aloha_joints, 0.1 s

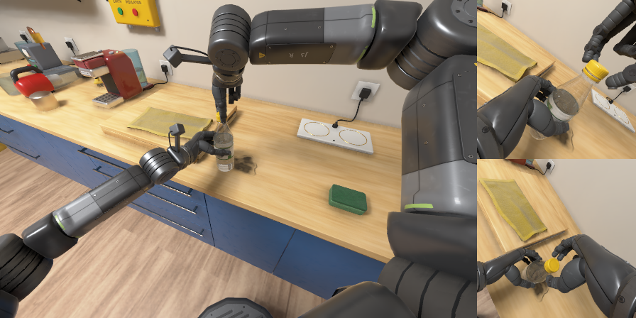R joints 129 36 -112 101 -97 76 -102, 526 -163 218, 0 0 -100, 97 -24 0, 40, tips 15 19 124, 23 74 126, 6 74 125, -10 40 66, -21 39 59. L joints 66 17 -74 90 -140 26 -77, 532 -165 98, -8 -93 -37, -100 9 0, 54, tips 14 -7 124, 22 -75 125, 4 -77 126, -12 -76 122, -28 -73 109. Torso joints 295. Head -22 42. Camera 89 -33 480, 66 -28 -70, -37 -93 1
[1.157, 0.303, -1.296, 1.565, -2.451, 0.459, -1.341, 0.56, 0.014, -0.007, 0.124, 0.022, -0.075, 0.125, 0.004, -0.077, 0.126, -0.012, -0.076, 0.122, -0.028, -0.073, 0.109, 2.259, 0.624, -1.959, 1.764, -1.690, 1.331, -1.785, 0.42, 0.015, 0.019, 0.124, 0.023, 0.074, 0.126, 0.006, 0.074, 0.125, -0.010, 0.040, 0.066, -0.021, 0.039, 0.059, 0.295, -0.383, 0.733]

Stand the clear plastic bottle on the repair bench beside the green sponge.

[1.157, 0.303, -1.296, 1.565, -2.450, 0.458, -1.341, 0.41, 0.015, -0.038, 0.120, 0.021, -0.060, 0.122, 0.004, -0.068, 0.123, -0.012, -0.071, 0.121, -0.027, -0.073, 0.109, 2.257, 0.617, -1.957, 1.762, -1.690, 1.332, -1.781, 0.41, 0.015, 0.019, 0.124, 0.023, 0.074, 0.125, 0.006, 0.074, 0.124, -0.010, 0.040, 0.066, -0.021, 0.039, 0.059, 0.295, -0.382, 0.733]
